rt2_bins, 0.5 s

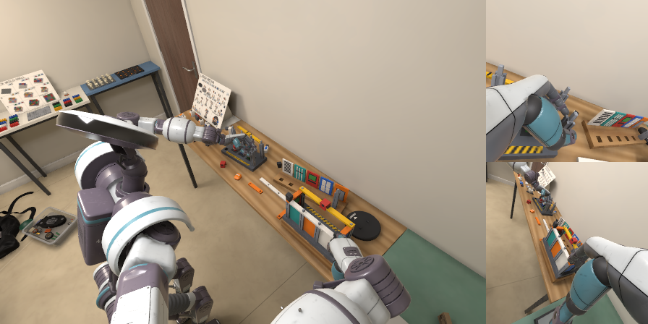R 430 -568 344, 0 0 -100, 71 70 0, 119, tips 21 -14 152, 30 130 154, 6 130 154. L 724 194 127, 15 -85 -51, -97 -21 7, 18, tips 21 -31 153, 23 -85 155, 9 -54 89. Camera 105 -689 1065, 39 62 -68, 78 -61 -11

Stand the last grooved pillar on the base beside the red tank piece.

0 128 128 128 128 128 128 0 128 128 128 128 128 128 128 128 128 132 105 173 138 120 113 216 128 128 128 128 128 128 127 128 132
